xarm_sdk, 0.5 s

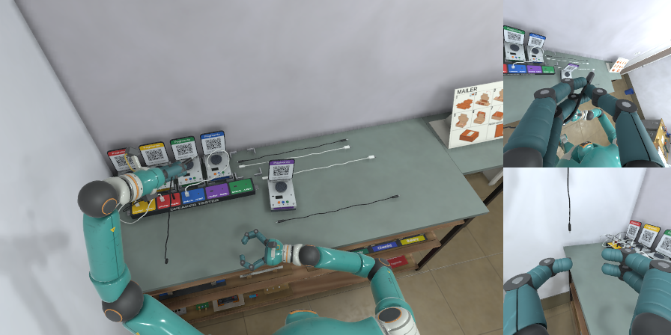R 433 126 239, 36 93 -9, 93 -35 13, 38, tips 0 -28 129, 12 27 130, -12 27 130. L 480 252 684, 56 -65 -51, -30 -74 60, 0, tips 0 4 145, 12 -9 147, -12 -1 145. Base. Camera -66 187 1388, 58 -12 -80, -22 -98 -1
right.set_servo_cartesian([432.7, 125.9, 238.7, 126.3, -81.0, 122.5])
right.set_gripper_position(257)
right.move_thumb(0.0, -28.2, 129.2)
right.move_index(11.5, 26.7, 130.3)
right.move_middle(-11.5, 27.3, 130.4)
left.set_servo_cartesian([480.4, 251.6, 684.5, 130.4, -37.5, 13.2])
left.set_gripper_position(0)
left.move_thumb(0.0, 4.0, 144.6)
left.move_index(11.5, -8.7, 146.6)
left.move_middle(-11.5, -0.6, 145.0)
base.move(0.0, 0.0, 0.0)

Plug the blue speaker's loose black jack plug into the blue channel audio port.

right.set_servo_cartesian([431.7, 173.2, 246.9, 161.8, -89.8, 88.3])
right.set_gripper_position(259)
right.move_thumb(0.0, -27.9, 129.3)
right.move_index(11.5, 27.4, 130.2)
right.move_middle(-11.5, 27.4, 130.3)
left.set_servo_cartesian([477.3, 257.1, 750.6, 126.4, -40.7, 16.7])
left.set_gripper_position(1)
left.move_thumb(0.0, -14.6, 133.8)
left.move_index(11.5, 8.1, 138.6)
left.move_middle(-11.5, 11.2, 139.0)
